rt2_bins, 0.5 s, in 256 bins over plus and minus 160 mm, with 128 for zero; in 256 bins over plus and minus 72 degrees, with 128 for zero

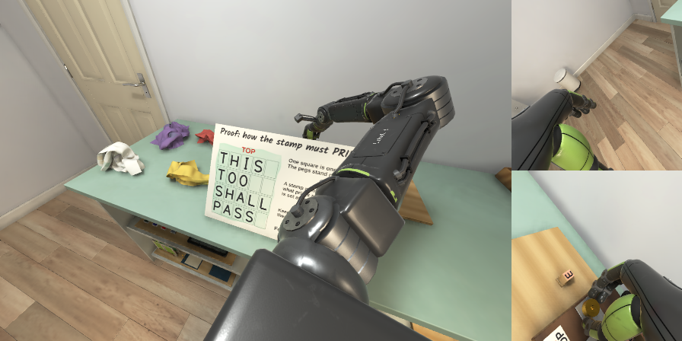R 195 -802 55, 0 0 -100, 50 -87 0, 26, tips 15 26 124, 24 66 125, 6 67 125, -10 40 66, -22 39 59. L 524 267 245, 0 0 -100, -100 0 0, 96, tips 15 12 123, 21 -106 124, 4 -106 125, -13 -107 122, -28 -104 102. Base. Head -60 40. Camera 62 -76 486, 38 -66 -65, -87 -50 0

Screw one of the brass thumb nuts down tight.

0 128 128 128 128 128 128 210 128 130 128 128 126 127 128 123 128 128 128 128 128 128 128 128 128 128 128 128 128 0 128 128 128 128 128 128 128 128 128 128 128 128 128 128 128 128 128 128 128 128
